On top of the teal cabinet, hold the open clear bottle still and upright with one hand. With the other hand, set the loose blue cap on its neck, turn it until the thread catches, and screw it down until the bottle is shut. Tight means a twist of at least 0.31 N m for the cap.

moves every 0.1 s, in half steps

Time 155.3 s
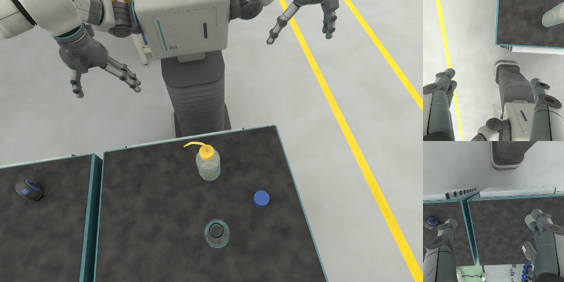C562 R425614351500600500599500515126t500425646i512574647m488574647e361583416 L549603381500600500401500485126t500575645i512426647m488426647e580578466

R500498502 L500498502
L500498504
L506502506496500500500
L515508511490498503500e514506523
L525518516486498505500e525512542
L532526522481500509500e534520558
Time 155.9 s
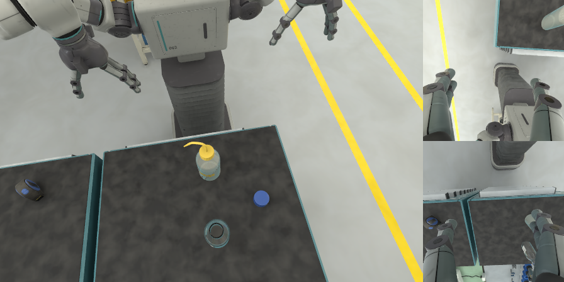C562 R425615351500600500599500515126t500425646i512574647m488574647e361583416 L552606382498600495401498484126t500575645i512426647m488426647e583579472

L532536524477502512500e541532565
L526548524475502514500e545542571
L514554523473506516500e545552569
R498496502 L497558520473510518500e545560565
L479560520473512520500e542566555
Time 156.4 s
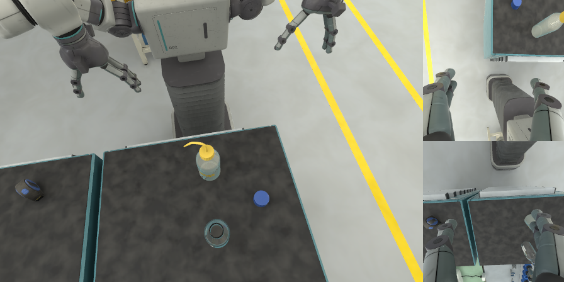C562 R425614351500600500599500515126t500425646i512574647m488574647e361583416 L557619387485595473402482490126t500575645i512426647m488426647e595592490

L465554517477514520500e537562541
L457546515479516518500e530556530
L459536513483514513500e524548520
L467522510489510511500e515532511
L477512508492506507500
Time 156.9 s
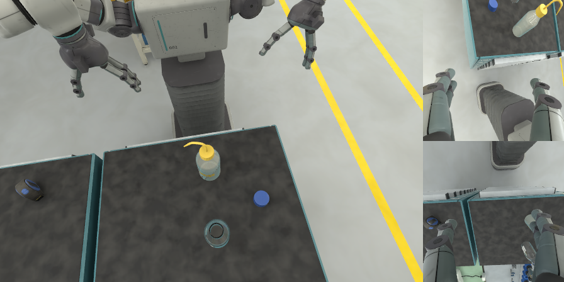C562 R425614351500600500599500515126t500425646i512574647m488574647e361583416 L547630389468586461406467506126t500575645i512426647m488426647e602606498

hold
hold
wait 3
L498496504
L496494506
hold
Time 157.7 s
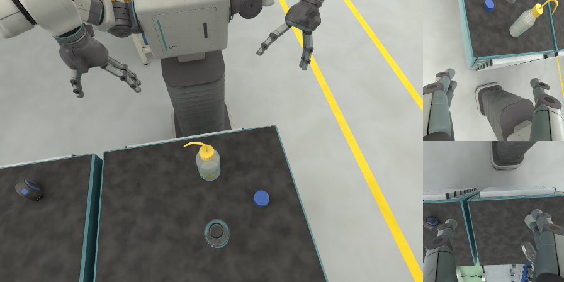C562 R425614351500600500599500515126t500425646i512574647m488574647e361583416 L546630390467585460406467507126t500575645i512426647m488426647e603607499

hold
hold
R491506489496496496500t500503500i500497500m500497500e489516489 L516512499496500504500t500497500i500504500m500504500
R486514475493492490500t500509500i500491500m500491500e478532480 L532528498493500509500t500491500i500509500m500509500
R485522465491488487500t500512500i500488500m500488500 L540538493493500513500t500488500i500512500m500512500e534596495
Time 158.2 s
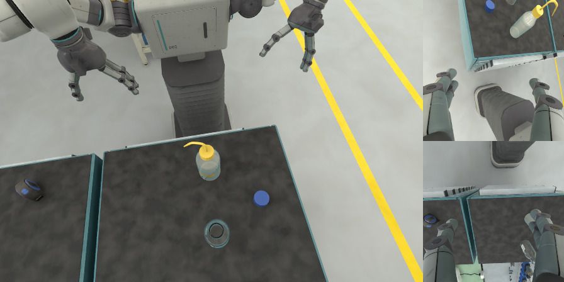C562 R424616349503600498598498518124t500429646i512570647m488570647e359586414 L549633390464583458407464508124t500572646i512430647m488430647e606614499

R487522463491486487500t500511500i500489500m500489500 L539538491493500511500t500489500i500511500m500511500e521574507
R485522463489486487500t500501500i500499500m500499500 L537538491493500509500t500492500i500511500m500511500e502528526
R485524461487486485500t500512502i500491502m500491502 L537540491491500509500t500494500i500511500m500511500e491496541
R488532449482480477500t500498500i500498500m500498500 L548556476489498509500t500495500i500511500m500511500e490492533
R497544432476474472500t500501499i500498499m500498499 L555568458486496507500t500494500i500511500m500511500e497498508
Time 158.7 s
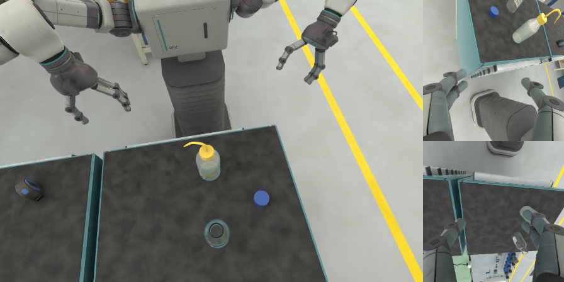C562 R422623337518598489594486532098t500442647i512557648m488557648e352594412 L560644385456575451411456512093t500558646i512448647m488448647e607622505

R506554421472472470500t500501499i500499499m500499499 L543572433490494499500t500493500i500510500m500510500
R516550423470472472500t500518501i500488501m500488501 L522560416495494490500t500492500i500504500m500504500
R520538440472478478500t500502500i500498500m500498500 L500540424499496486500t500491500i500504500m500504500
R521526460479484484500t500496499i500503499m500503499 L490518441501494486500t500491500e520646386
R518518473481486485500 L484504453501494484500t500496500i500507500m500507500e501640382
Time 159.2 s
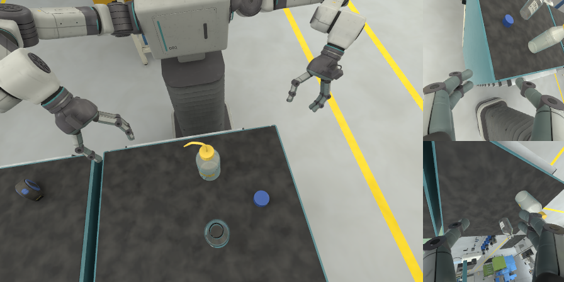C562 R426634320540588475581478554088t500448647i512552648m488552648e346606408 L566658368461576447409461511075t500548646i512456647m488456647e612641488

R518520473481486487500i500505499m500505499 L480502453503494484500t500502500i500501500m500501500e485616373
R525528462479486486500 L467502436507494479500t500498500e467590354
R538538449473484482500 L454504417512494477500t500490499i500506499m500506499
R548546440468480478500 L439500402516496475500t500499500i500499500m500499500e435528322
R554546442466480478500 L432496399520496474500t500500499e423494331
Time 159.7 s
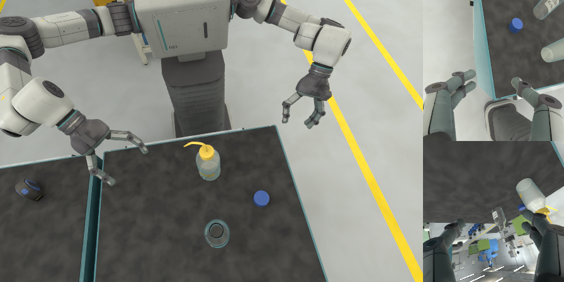C562 R435643308558574465568481571101t500440646i512558646m488558646e346615403 L557660349479586453403478504061t500540646i512462646m488462646e603662450

R560542445466484480500 L431494403520496474500t500503500
R567540451469486482500 L429494405520498478500
R571540455471488484500 L429496407521498482500e405442383
R575540456471488486500 L431500405519498487500e400434399
R577540458475492488500 L437504404517498489500e389442412
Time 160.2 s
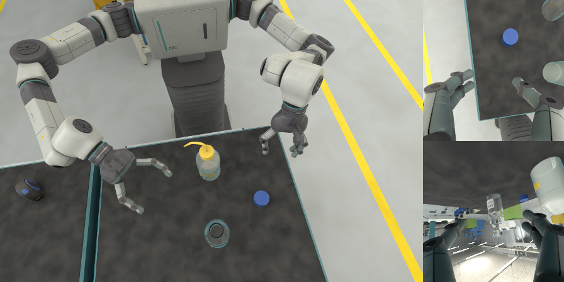C562 R452654294572554457556492583101t500440646i512559646m488558646e352628394 L540660323495595471400495499068t500543646i512458647m488458647e580650417

R579540458477494490500 L437508402516500493500
R574536466481494491500 L443510414512500495500
R558526476487496493500 L457510433508500495500
R539512487 L473508456
R524504496496500498500 L486504477500500500500
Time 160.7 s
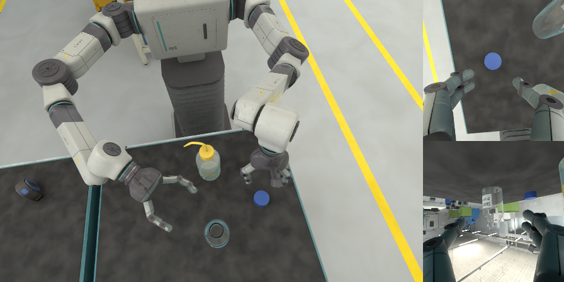C562 R468662285577543454552499586101t500440646i512559646m488559646e363639386 L527663303501598482400501499068t500543646i512458647m488458647e552639402

R512498501 L497502492
R508500503 L500500498
hold
R502498502
hold
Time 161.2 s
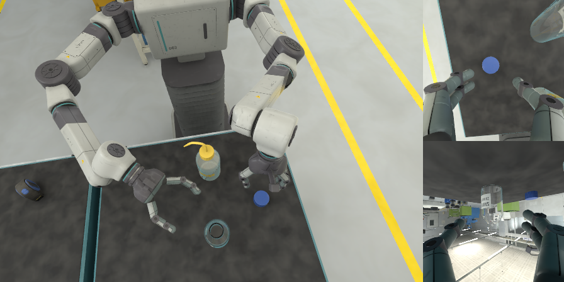C562 R470663284577543453552500585101t500440646i512559646m488559646e365640386 L527663301500598481400500499068t500543646i512458647m488458647e549638401

hold
R502496504
hold
R502496504
R502494506 L504498506
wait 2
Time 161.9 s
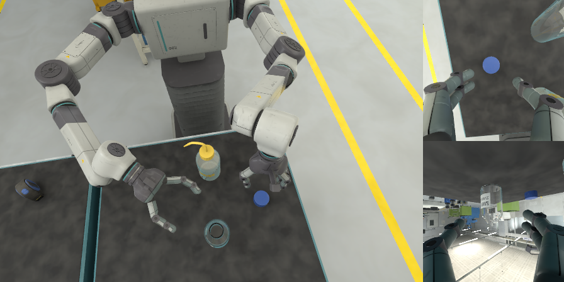C562 R470662285577543453552500586101t500440646i512559646m488559646e365639386 L527663301500598481400500499068t500543646i512458647m488458647e550638401

hold
R514504495498500498500t500506500i500495500m500495500 L502510500t500496500i500504500m500504500
R527514486 L506526496t500493499i500505499m500505499
R548528474i500495500m500495500 L507548489t500498500i500502500m500502500
R561530463i500496500m500496500 L507562485t500494499i500505499m500505499
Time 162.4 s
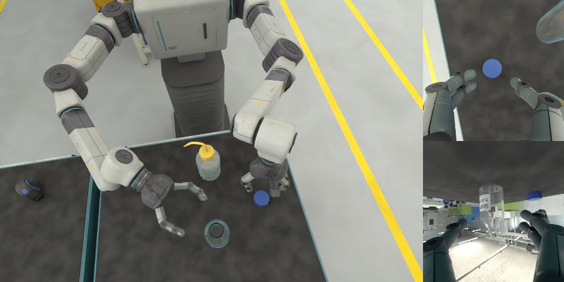C562 R477666280578542453551500586091t500446646i512554646m488554646e370642383 L528670299500598481400500499060t500539645i512462646m488462646e549641401

R567530463i500497500m500497500 L505562490t500501500i500500501m500500501
R558518468t500501500 L506548494i500500501m500500501
R546510477t500500501i500497500m500497500 L502534500i500499500m500499500
R537504481t500507500i500493500m500493500 L500526502
R527502486t500501500i500498500m500498500 L500522502
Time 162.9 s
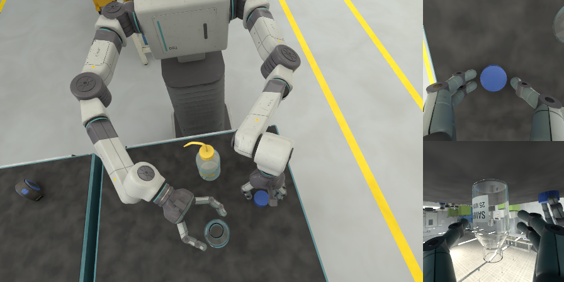C562 R490671272578542453551500586082t500449646i512548646m488548646e390648379 L529682297500598481400500499059t500539645i512463647m488463647e548646401

R523500488t500501499i500502500m500502500 L500520500e488500497
R514498493
R506496500 L500500504
Ri500501500m500501500
hold
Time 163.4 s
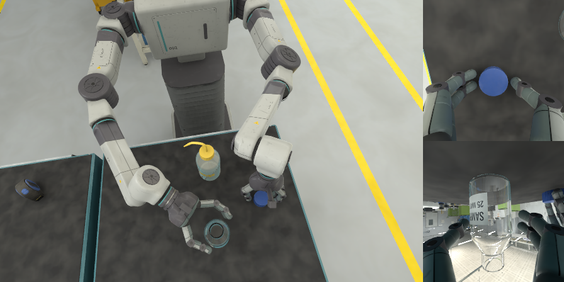C562 R493672271578542453552500586085t500448645i512551646m488551646e396649379 L529684297500598481400500499059t500539645i512463646m488463646e548647401

hold
L500498504
hold
R496496506
R496496506
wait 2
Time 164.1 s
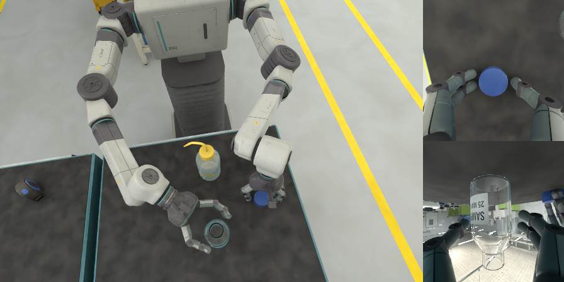C562 R492672271578542453552500586086t500448645i512551646m488551646e395648379 L529684297500598481400500499059t500539645i512463646m488463646e548647401

hold
Rt500506500i500494500m500494500 Lt500495500i500505500m500505500
Rt500511500i500488500m500488500 Lt500489500i500511500m500511500
Rt500512500i500488500m500488500 Lt500496500i500503500m500503500
Ri500488500m500488500 Lt500485497i500511498m500511498
Rt500498500i500498500m500498500 Lt500498500i500503500m500503500
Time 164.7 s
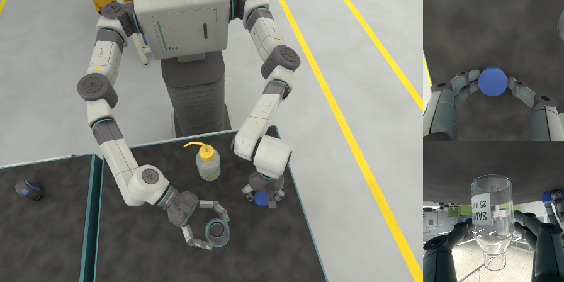C562 R492672271578542453552500586065t500458645i512540646m488541647e395649379 L529684297500598481400500499044t500531645i512470646m488470646e548647401

Rt500510499i500490499m500489499 Lt500494499i500505499m500505499
Rt500525495i500482497m500481497 Lt500485496i500514497m500512498
Rt500532492i500477495m500476495 Lt500474490i500521494m500519494
R491494509 L501488512500498500500t500476491i500520494m500517495
R475490518t500535490i500472493m500470493 L500472524t500477492i500519495
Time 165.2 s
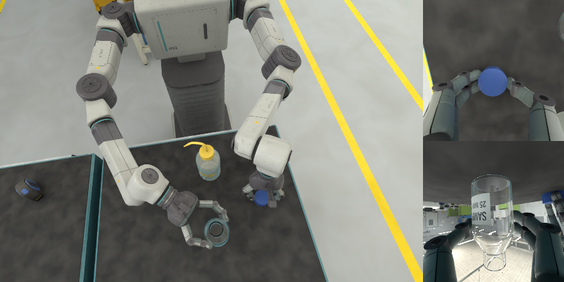C562 R491672271578542453552500586061t500460645i512538646m488539646e394648379 L529683297500598481400500498038t500527644i512472646m488473646e549647401

R450484530502502502500 L499446540t500480494i500518496m500515497
R425476544 L494422559t500482495i500517496m500514497
R410474555500500500500 L487408571t500483495i500516496m500513497
R406476561t500534491i500472494m500473494 L480406578500498500500t500484496i500514497m500512497e537478513
R411482565 L470412578t500486496i500513497m500510497e537458515
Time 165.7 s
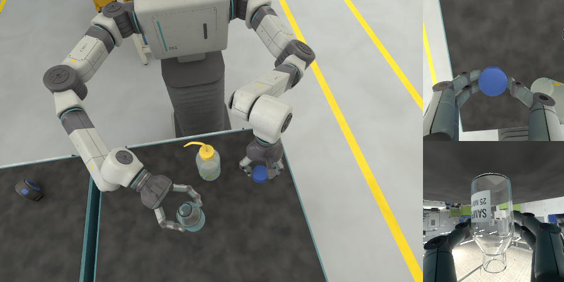C562 R474668281577542452553500585060t500460645i512538646m488537646e369643384 L526666311501598480400500498038t500528645i512472646m488473646e561645405

R415482566 L462416577t500487497i500512498m500509498e535436517
R423486572t500533491i500473494e413488549 L453424576i500511498e527424518
R428490578e418488554 L443428576t500488497m500508498e517418519
R432492587 L431434575t500489497i500510497e505414518
R443496592 L423442572502498502500m500507498e493414517
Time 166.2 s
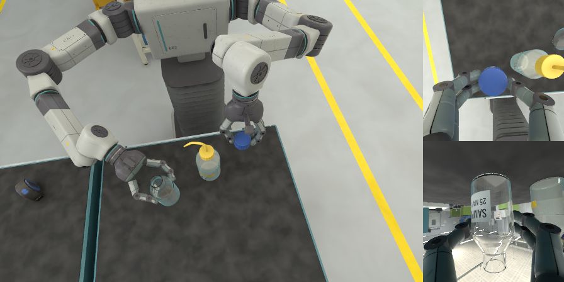C562 R453666300577542452553500585060t500460645i512537646m488537647e344639398 L513647330501598480400500497039t500528645i512472647m488473646e569626411

R455502598 L417452566t500490498i500509498e479416512
R469506603e468498534 L408460559m500506499e464434505
R486508603e454496556 L401468549t500489497m500507498e452440500
R500516604 L399478542e441458490
R509512594 L394480534500498500500e433468487
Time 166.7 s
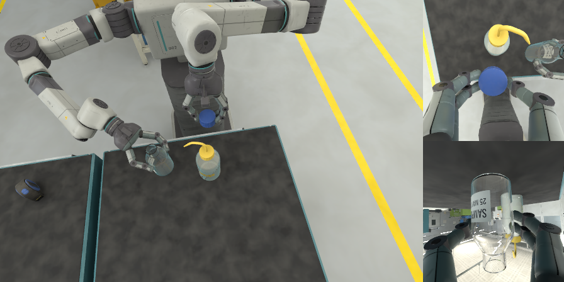C562 R446669328577542452553500585060t500460645i512538646m488537647e329638415 L485637344501598481400500496039t500528645i512472647m488473646e560609412

R518510579 L390488528
R518506559 L387490520
R517506545 L387500512500500502500
R512502529 L400502503
R512500523 L420502500e421494492
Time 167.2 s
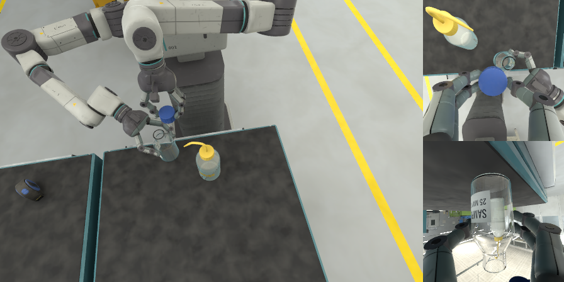C562 R449671340577542452553500585060t500460645i512537646m488537647e327636419 L457637347501598482400500495039t500528645i512472647m488473646e538606407

R509500517 L446502498e442496496
L472500500
R507498508 L490498501
L496496502
hold
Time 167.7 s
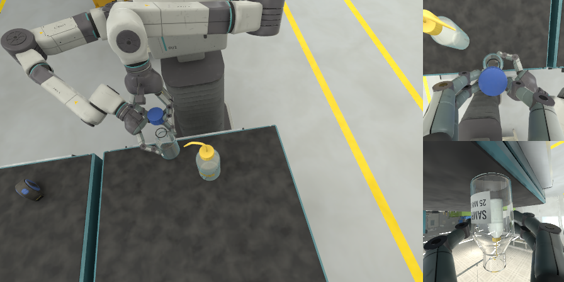C562 R450671341577543453552500585060t500460645i512537646m488537647e327635419 L451637346501598481400500495039t500528645i512472647m488473646e530605407

hold
hold
R502498504
hold
L502498502500498500500
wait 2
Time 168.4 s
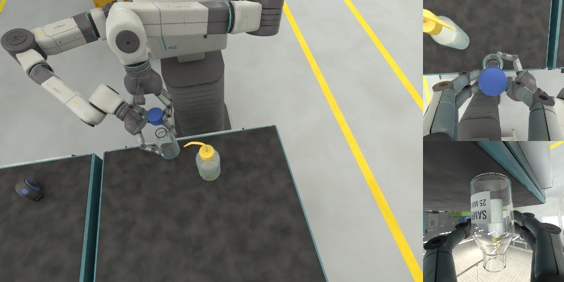C562 R450671341577543453552500585060t500460645i512537646m488537647e327635419 L450637346501598481400500494039t500528645i512472647m488473646e529605407

L504508498
L503522490
L503538482
L503544480
L503544486
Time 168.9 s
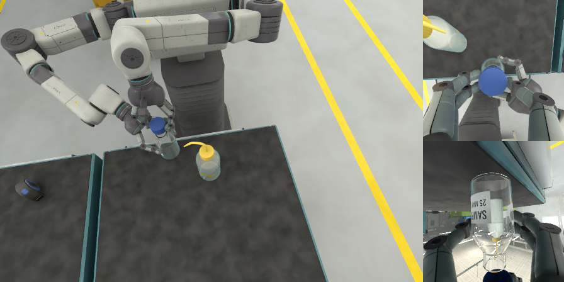C562 R450671341577543453552500585061t500460645i512538646m488537647e327635419 L451646342501598481400500494039t500528645i512472647m488473646e529609405

L504536496
L504528502
L502524502
L500522502
L502520502
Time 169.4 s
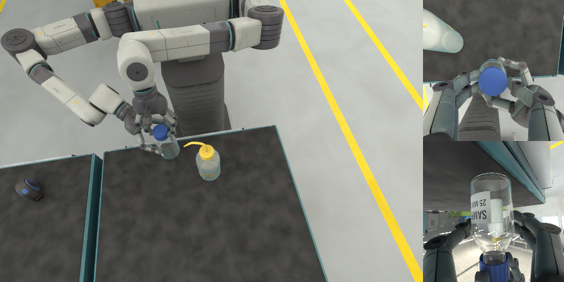C562 R450671341577543453552500585060t500460645i512537646m488537647e327635419 L451654341501598481400500494039t500528645i512471647m488473646e530613403

L502512504
L502504504
hold
Lt500489497i500511498
L502504504500504500500
L502502504500524500500e504502500
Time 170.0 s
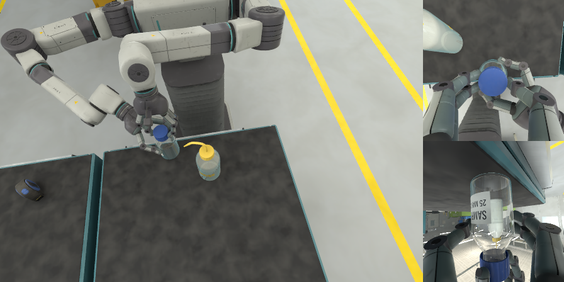C562 R450671341577543453552500585061t500460645i512537646m488537647e327635419 L451654341501598481400500497039t500528645i512472647m488473646e531613403

L504502504500550500500
L504502504500578500500
L506502502502598500500
L506502502502608498500e514526493
L506502502500610500500
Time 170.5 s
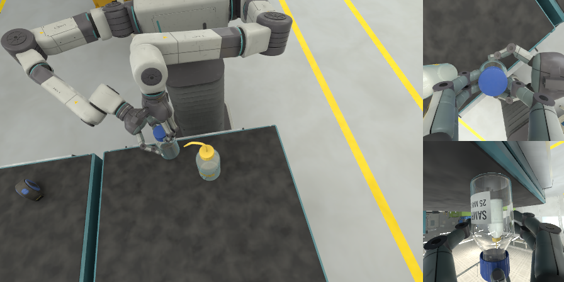C562 R450671341577543453552500585060t500460645i512537646m488537647e327635419 L451654341488598486425501566039t500528645i512472647m488473646e536617402

L504502502500608500500
L506502500500610500500e489524491
L504502500500610500500
Rt500532492m500473493 L504502500500610500500
L502502498500610498500
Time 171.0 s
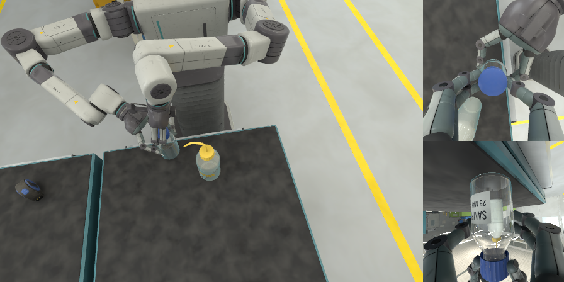C562 R450671341577543453552500585061t500460645i512537646m488537647e327635419 L452654341481598500503501600039t500528645i512472647m488473646e535623401

L502502498500606498500e448504496
L502502500502592498500
L502502500500568500500
L502502502500542500500
hold
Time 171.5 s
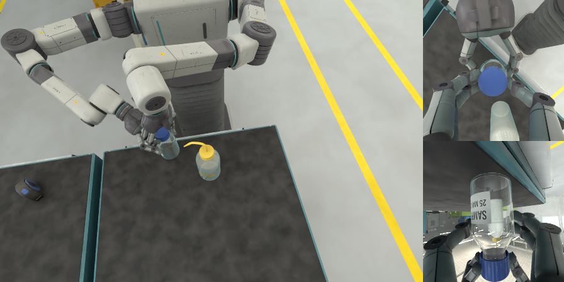C562 R450671341577543453552500585061t500460645i512537646m488537647e327635419 L452655340486598512567500574039t500528645i512472647m488473646e525623400

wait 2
Lt500494499i500506499m500504500
L502500504t500499500i500501500m500501500
Lt500501500i500499500m500499500
Lt500502500i500498500m500498500
Lt500502500i500498500m500498500
Lt500503500i500497500m500497500
Lt500506500i500495500m500494500
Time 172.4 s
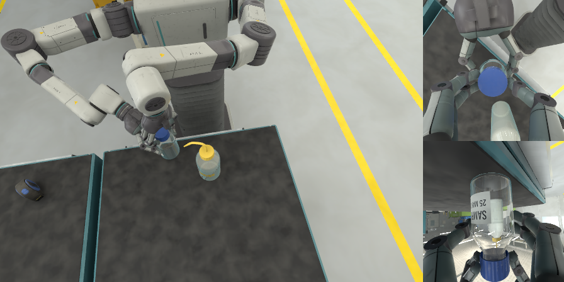C562 R450671341577543453552500585061t500460645i512537646m488537647e327635419 L452655340486598512567500574044t500531645i512469647m488471646e525624400

Lt500506500m500494500
hold
hold
hold
L502496502
L502496504500486500500
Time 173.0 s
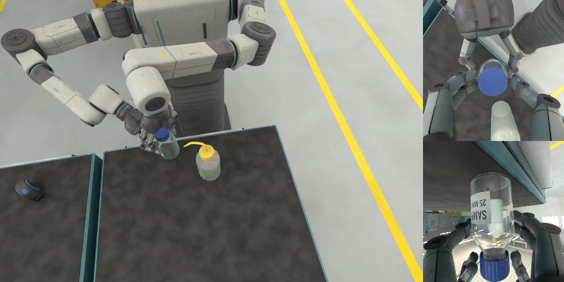C562 R450671341577543453552500585061t500460645i512537646m488537647e327635419 L452655340486598512566500575055t500537645i512465647m488465646e525624400

L502496506498464498500
L502496506498436496500
L500496506498412494500e520490503
L500498506497396492500
L499498508497390492500e510478505
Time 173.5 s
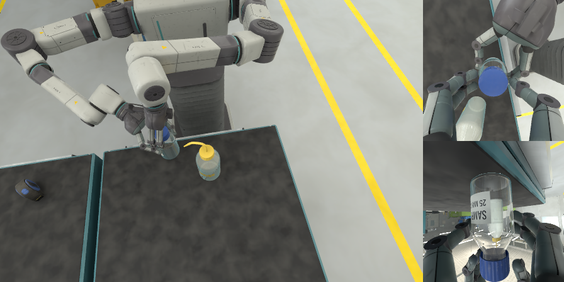C562 R450671341577543453552500585061t500460645i512537646m488537647e327635419 L452655341487599501503500600055t500537645i512464647m488465646e530622401

L498498506499388492500e498478506
L498496504501390492500
L498496502504390494500
L500498502506390494500e468482504
L500498502506390496500
